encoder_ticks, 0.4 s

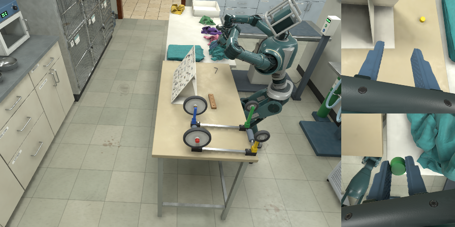R joints 101 35 -85 93 -81 100 15, 477 -144 1002, 1 0 -100, 70 -71 0, 22. L joints 121 46 -96 124 -107 93 90, 472 190 1095, 68 19 -71, 26 -97 0, 41. Torso joints 328. Base. Camera -86 1824 1882, 36 -66 -66, -86 -50 4
3195,2442,1076,3111,1130,3185,2223,22,3429,2574,961,3458,825,3111,3071,41,328,0,0,2048

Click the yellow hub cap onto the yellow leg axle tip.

3195,2442,1076,3112,1130,3185,2225,1,3430,2576,961,3460,825,3111,3071,41,328,7,-14,2044
